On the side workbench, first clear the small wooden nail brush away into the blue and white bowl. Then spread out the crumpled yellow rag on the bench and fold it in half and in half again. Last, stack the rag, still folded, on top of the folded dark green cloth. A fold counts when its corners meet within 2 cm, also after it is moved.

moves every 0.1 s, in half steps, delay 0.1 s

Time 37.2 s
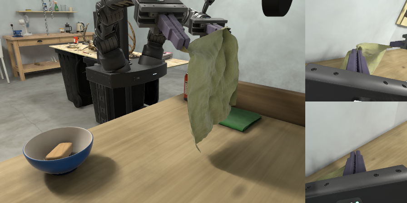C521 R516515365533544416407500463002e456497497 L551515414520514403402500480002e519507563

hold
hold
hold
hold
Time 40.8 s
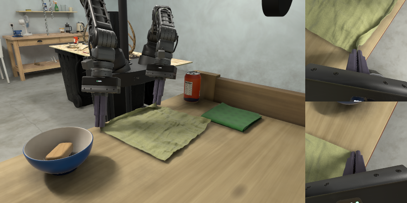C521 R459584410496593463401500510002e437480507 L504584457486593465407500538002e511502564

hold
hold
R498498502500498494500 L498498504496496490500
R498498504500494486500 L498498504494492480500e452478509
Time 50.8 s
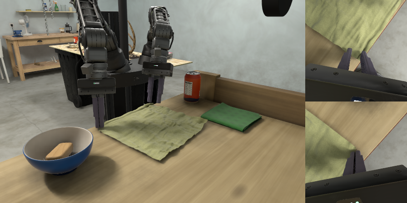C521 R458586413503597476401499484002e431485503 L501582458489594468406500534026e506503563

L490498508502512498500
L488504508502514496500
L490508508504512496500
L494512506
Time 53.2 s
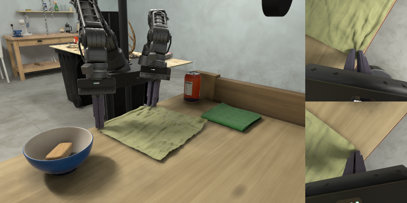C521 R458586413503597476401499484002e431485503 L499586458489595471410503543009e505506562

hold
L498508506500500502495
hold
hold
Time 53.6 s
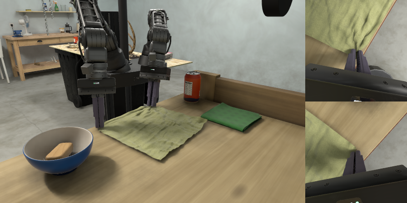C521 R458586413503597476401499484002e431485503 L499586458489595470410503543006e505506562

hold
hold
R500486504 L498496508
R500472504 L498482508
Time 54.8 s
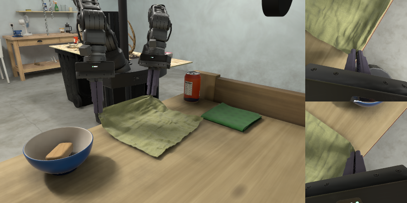C521 R458573413503597476401499484002e430481507 L499574459488595471410502543006e506503563

R496482506 L496482508
R492460510 L490460512500498500500
R488434518 L486432516498494500500
R484416522 L484412520498492500500
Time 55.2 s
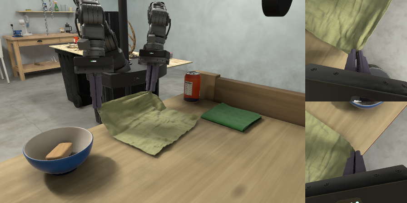C521 R457567414503597476401500484002e429479508 L497569460489595471409502542006e505501564

R480406524 L480402524498490500500
R478404524 L480400524496490500500
R476406526502500500500 L476402528496490500500
R471408531 L473406530496490502500e478462528
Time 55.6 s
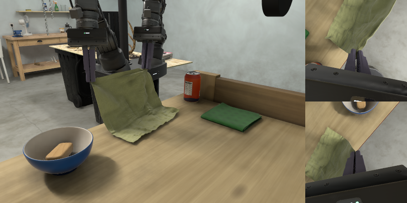C521 R453547419504597476401500484002e427473516 L493547464491594467406503535006e502490570

R465410537 L469410533496490502500
R461414541 L469414537496490502500
R461424541 L469426537498490502500
R463444541 L469446535502490502500
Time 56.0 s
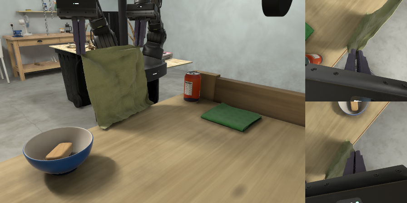C521 R445528427504597476401500484002e424468525 L486528471492593464404502527006e498481578

R467492537 L469492533508486502500
R471540531 L473540530512484500500
R482574518 L484574518514486500500
R498590504 L498590504512486500500
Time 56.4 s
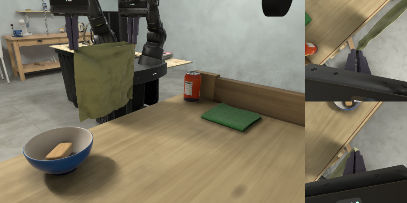C521 R438530434503597476401500484002e421464533 L480530477495595469401501517006e494478581

R514592492 L514594492508486500500
R524588482 L524588482506486500500
R539572467 L537572467500486500500
R553554453 L551556451494484500500
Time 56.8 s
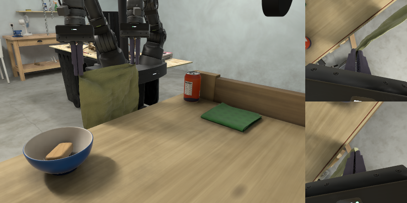C521 R441550430503597477401500484002e422466529 L483550474499597475400500506006e493484576

R565542445 L563544443490482502500
R569536439 L569538439486482502500
R571530435494500498500 L571530437482482498500
R571526435490500498500e533550443 L569526435480482496500
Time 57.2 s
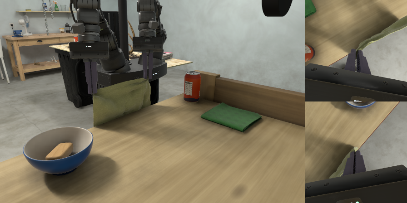C521 R456560417503597477401500484002e428474514 L497560460502594467400499492006e497494568

R573520433486500498500 L567522435476482496500
R575518431484500496500 L569518435474482494500
R575516431484500496500 L571516437472482492500
R571516433484500496500 L569516437472482492500
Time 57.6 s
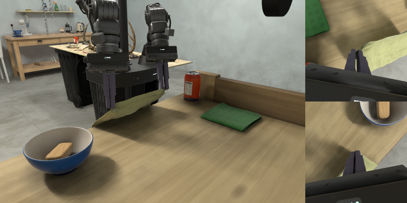C521 R472565401505595468401500484002e437485503 L513565445510587452402500479006e502504563

R565512439484500498500 L561510443472484492500
R557506447486500498500 L553508451472488490500
R547502457488500496500 L545502459474490490500
R537500465490500498500 L537500467476492492500
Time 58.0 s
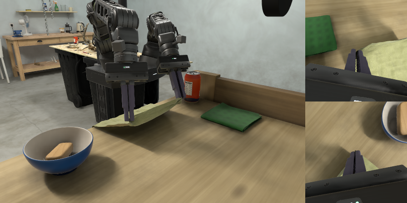C521 R486569388507591459401500484002e448499495 L526569433521575438405500468006e504512560

R528498476494500498500 L528498476480494492500
R520498486496500498500 L518498486486496494500
L508496496
R502496502498500500500
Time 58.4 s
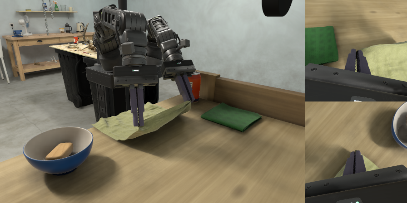C521 R492569383508589456401501484002e455509492 L531569427527566430407500464006e504515559

L500498504
hold
hold
hold
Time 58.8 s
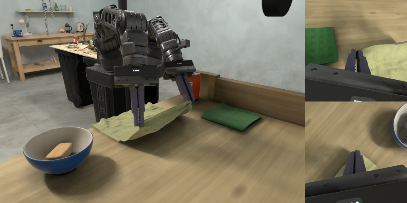C521 R492569382508589455401501484002e455509492 L531569427527566430407500464006e504516559

hold
R498498506 L500498506
L500498508
R496498506
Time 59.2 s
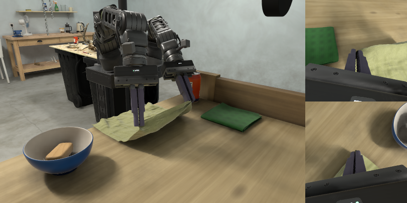C521 R492569383508589455401501484002e455509492 L532569427527566430407500464006e504516559

hold
hold
R500496504
R496492508 L498494508500502500500
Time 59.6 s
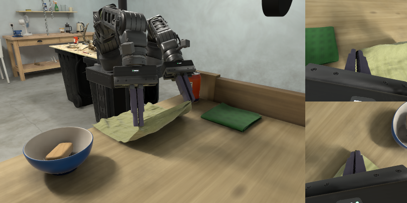C521 R491569383508589456401501484002e454508492 L531569427527566430407500464006e504515559

R490484514502500500500 L492488512504508500500
R478470522504500502500 L482476520510514502500
R469460533508500502500 L477468530516520506500
R463456541510500502500 L471462537518524506500
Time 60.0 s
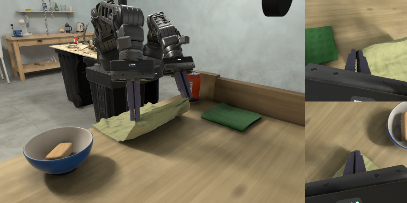C521 R488565386507590457401500484002e452504493 L529566430521570432404501471006e505511560

R461460543510500502500 L467466539520528504500
R459472541510500502500 L465478539520528504500
R459488541508500502500 L465488539518530502500
R459498543508500502500 L461498541518532500500
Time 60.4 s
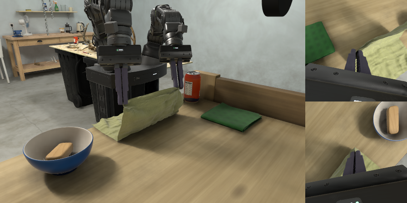C521 R479558394506593464401500484002e445494497 L521560437505580440400501492006e509505563

R457502545508500502500 L461504543518530500500
R457510543508500502500 L463510543518530498500
R457518541508500502500 L463516541516532496500e494508496
R461526539508500500500 L465526541516532496500e494508496
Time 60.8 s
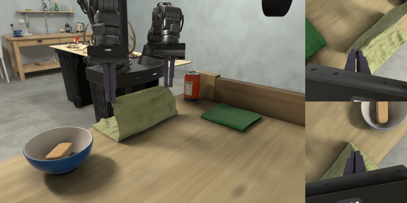C521 R470560403505595469401500484002e438486503 L513562446494587451401502516006e511503564

R461532539506500500500 L465532539514530496500e498508496
R467530535506500502500 L471530533510526498500e498508496
R474522526 L478522526508520498500e498510496
R486512514 L488510518506512498500
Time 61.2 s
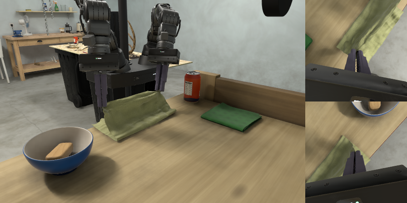C521 R462567410504596474401500484002e433482506 L506568452487591462407502537006e510503563

L496504510
R498498504502500500500
hold
hold
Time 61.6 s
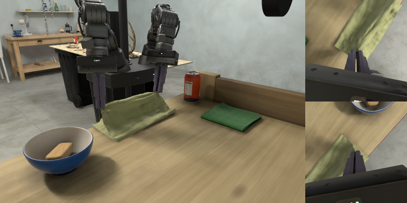C521 R461568411504597475401500484002e432481507 L505570454486592464409502540006e510504563

hold
R494506508 L496504508502502500500
R488518512 L490514514504502498500
R480528516 L486522518508504498500
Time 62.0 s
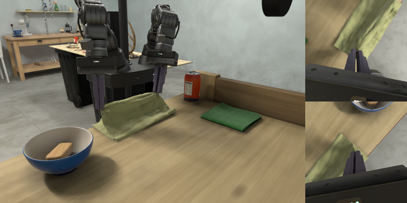C521 R460570412504597475401500484002e432481507 L504571454486593465409502541006e510504563

R476534520502500500500 L484526522510504498500
R478536518 L486532522508502498500
R482534514 L488532518506502500500
R488532510e492510492 L492530514
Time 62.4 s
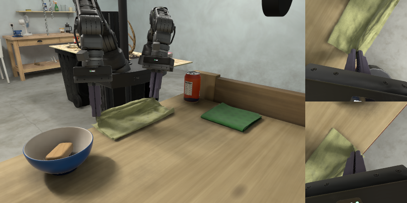C521 R456578415504597476401500484002e429480507 L501577458487595471410500543006e508506562

R492528508e492512490 L496530512
R494522506 L496522508
R494516504 L498514508
L500506506
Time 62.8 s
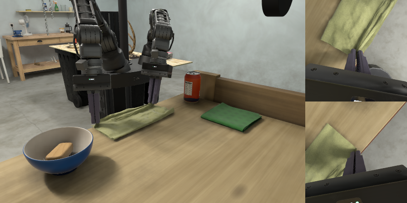C521 R454584416504597476401501484002e428482507 L499583459486595472410500544006e507506562

R498500502 L500500504
hold
hold
hold
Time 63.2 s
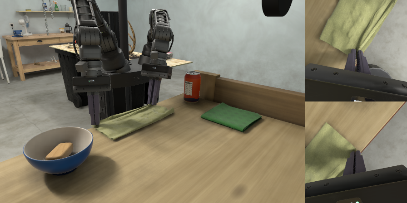C521 R454585416504597476401501484002e428482506 L499584459486595472410500544006e507506562

R496496502 L498496506
R494496504500500502514 L494496508500500498513
hold
L500498506500500500500
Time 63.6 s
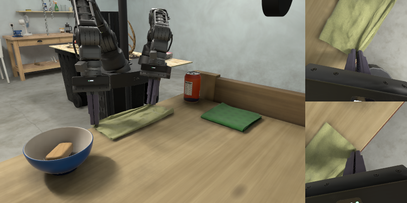C521 R453585417504597476401500484003e428482506 L498584460487595472410500544006e507505562

hold
R502498504
hold
hold
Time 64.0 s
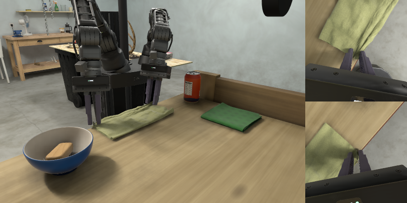C521 R453585417504597476401500484016e428482506 L499584460486595472410500544019e507505563

hold
R502496502 L500496502
R502494502 L500494504
R500490504 L500492504
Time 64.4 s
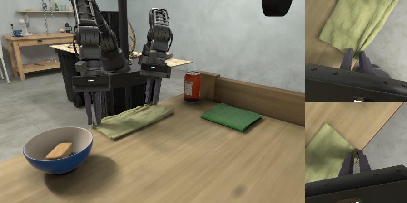C521 R453584417504597476401500484016e428482506 L498584460486595472410500544019e507505563

R500478504 L500478504
R500464504500500500520 L500464504
R500446502 L500448504
R500436502 L500438504
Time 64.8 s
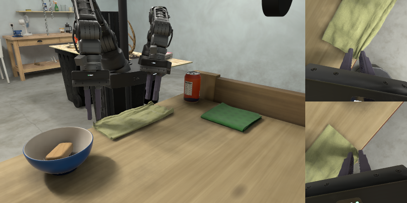C521 R453579417504597476401500484016e428480508 L498578460486595472410500544019e507504563

R498444502 L500444504
R498460502 L500462504
R500480502 L500480502
hold
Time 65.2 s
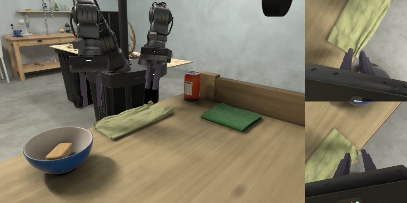C521 R453568417504597476401500484035e427478511 L498568460486595472410500544019e507502564

hold
hold
R500496504
hold
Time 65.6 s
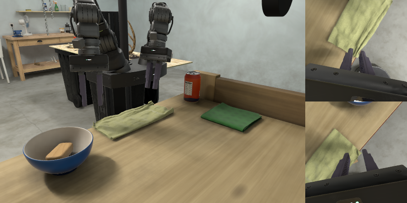C521 R453568417504597476401500484036e427477511 L498568460486595472410500544019e507503564

hold
hold
hold
hold
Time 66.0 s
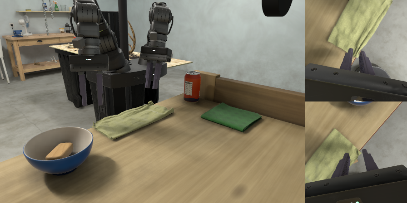C521 R453568417504597476401500484036e427477511 L498568460486595472410500544019e507503564

R502498502
hold
R500498502
hold
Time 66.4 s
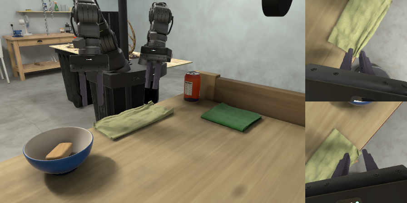C521 R454568417504597476401500484036e427478511 L498568460486595472410500544019e507503564

hold
R508498508494498498500 L500486514498494500500
R516496512490496494500 L500472528498488500500
R528492520482492490500 L501452548496482500500
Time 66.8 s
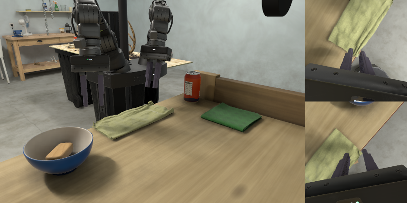C521 R455569417505596474401500483036e427477512 L499566461487595471409500541019e507500565

R538494527476488488500 L503440562494474502500
R545492533472486486500 L503430572494468502500
R549492533470484487500 L507430574496468500500
R549492531470484485500 L515440574498470500500e481436574
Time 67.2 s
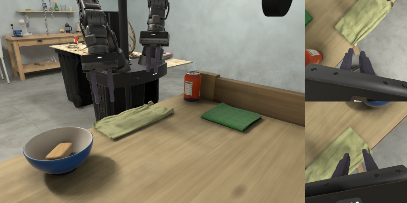C521 R463567423516589457404505473036e424470521 L499553474493593465402500521019e505479580

R549492531472486484500 L529450571500472502500
R545492529474488486500 L545466569502476502500
R542492527474488488500 L557480565504480500500
R536494523480488490500 L549488549504486500500
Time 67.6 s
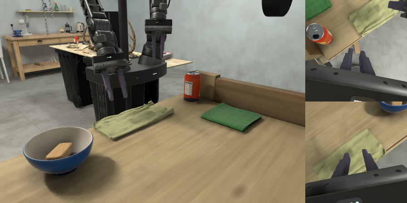C521 R473566429530576442408508462036e422465530 L507543489499593463400499501019e504466597

R526498520488492492500e510494508 L529494532504492500500
R514498512492496494500e514494506 L518498522504494500500
R516496510492496496500e512496506 L518496520502496498500
R512496510492498496500 L520496520502496500500
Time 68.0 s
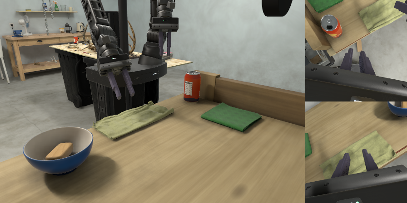C521 R479566432538568437411509456036e424464532 L514542496501594465400499495019e506463602

R510496510492498496500 L518496520502496500500
R510496510492496498500 L518496520500494500500
R512498510492496498500 L518496520500494500500
R520500512488494494500 L531494529502492500500
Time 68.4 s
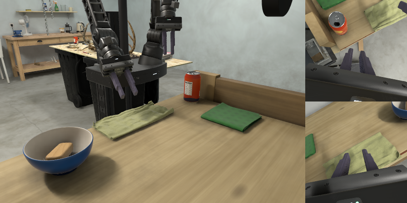C521 R481565433541563435412508453036e424464532 L518542500502594466400499491019e507462605

R538506517480490490500 L553492551504488500500
R552512523472488486500 L571490569506484500500
R558516525470486485500 L577488573506480502500
R558518523470484485500 L577488573504480502500e519490546
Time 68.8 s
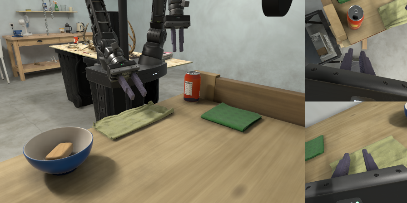C521 R490568437551548429417507445036e429465529 L530540511505595469402499481019e511460613

R558516521470484485500 L577488573506480500500
R558516523470486485500 L573488571506480500500
R556516525470486485500 L571490567506482500500
R550514523472486486500 L557492557504486500500
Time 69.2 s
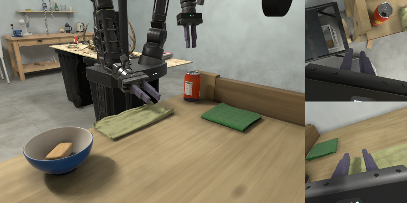C521 R503573441563526427424502435036e445473516 L547538526509596473406499466019e516458623

R536510517478490490500 L535494535502492500500
R528506514484492492500 L516496518502496500500
R524510516488492492500e479542456 L510496514502496498500
R524510516488492492500e429550443 L508496510502496498500
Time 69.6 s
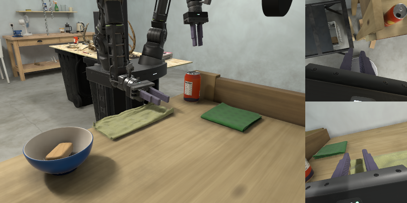C521 R512576445570511430429497429036e456484507 L555537533510596475408499461019e520458628

R518504510488494494500e415552447
R514498504490496496500e437538467
R506494502e470518487
L500500504
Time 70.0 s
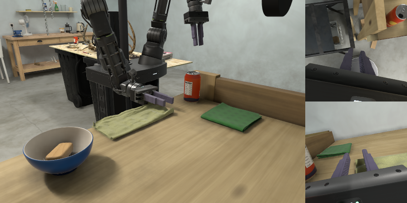C521 R515577446572502431431494428036e442494497 L555537533511597476409500459019e520458629

hold
hold
hold
hold
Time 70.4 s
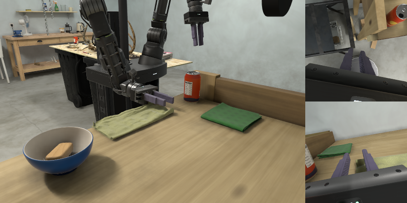C521 R515577446573502431432494427036e441494496 L555537533511597476409500459019e520458629

R500498500 L498498500
hold
hold
hold
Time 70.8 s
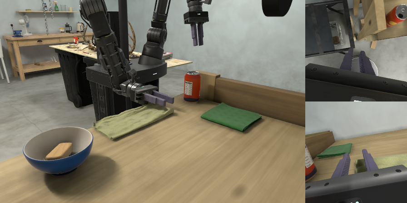C521 R515577446573502431432494427036e441494496 L555537533511597476409500459019e520458628

R498506504
R496514506e492520488
R494520508e478528484
R492520508e472532484
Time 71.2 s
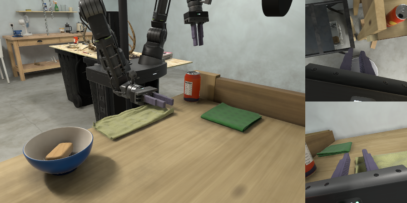C521 R515579447573502431432494427036e440496495 L555537533511597476409500459019e520458628

R492518510e476528486
R492514508e478526488
R496510508e484520492
R498508504e488516494
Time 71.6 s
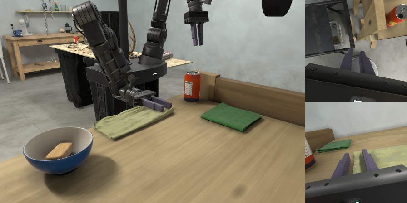C521 R513583448573502431431494427036e434502492 L555537533511597476409500459019e520458628

R498504504e494506498
hold
hold
hold
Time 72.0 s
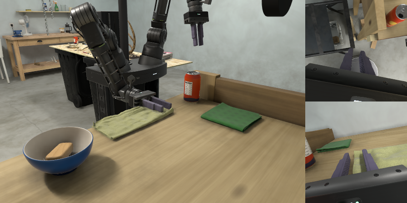C521 R513583448573502431431495427036e433504492 L555537533511597476409500459019e520458628

R496504502500500500495
R494504500500500500488e486510496
R492504498e480512496
R492504496498500502482e482508498
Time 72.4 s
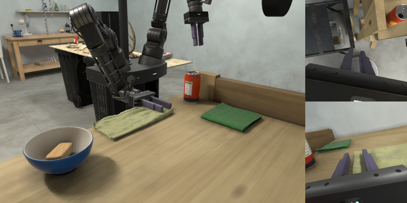C521 R513583448573501431432496427036e431504491 L555537533511597476409500459019e520458628

R490504494496500504500e484506500
R488504492494500506476e486504500
R488504492494500506500e486502500
R490504492494500506467e484508498
